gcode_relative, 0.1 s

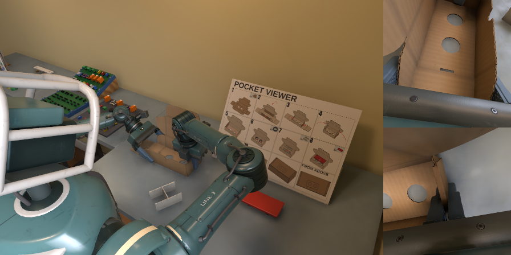R 498 1 23, 14 0 -99, 5 -100 0, 6. L 494 164 15, 5 -82 -57, -100 -7 0, 102. Base. Camera -78 -476 744, 62 51 -60, 59 -80 -7

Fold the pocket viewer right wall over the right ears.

T1 G91 G1 X2.7 Y-14.1 Z0.1 A0.0 B0.0 C0.0 S0.0
T2 G91 G1 X1.2 Y-9.9 Z0.1 A-0.2 B0.1 C0.1 S102.5
